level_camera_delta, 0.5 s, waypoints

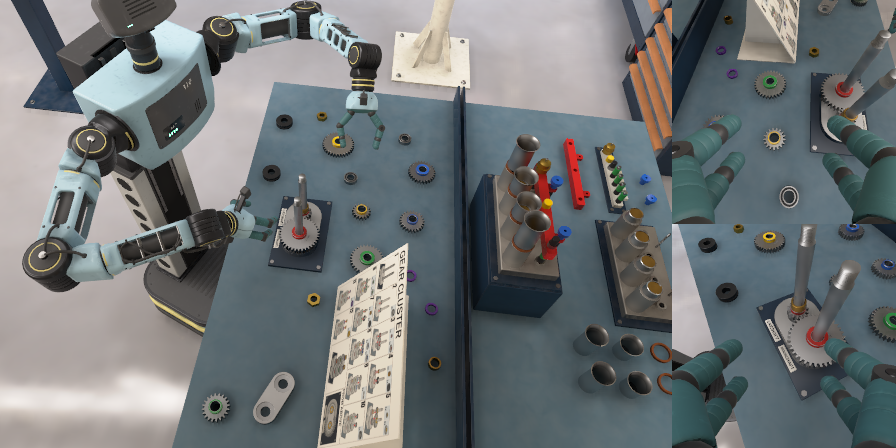R -164 1068 720, 38 71 60, 84 0 -54, 67, tips 19 -42 131, 19 42 131, -19 41 131, -19 -41 131. L 95 1011 928, -3 72 -69, -100 0 4, 70, tips 19 43 131, 19 -43 131, -19 -43 131, -19 43 131. Base. Camera 2113, 3 83 55, 100 -3 0

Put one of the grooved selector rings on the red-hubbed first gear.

R503556648514456494501t500500500i500501500m500501500r500499500 L522438600527492500501t500501500i500500500m500499500r500499500 B500500500
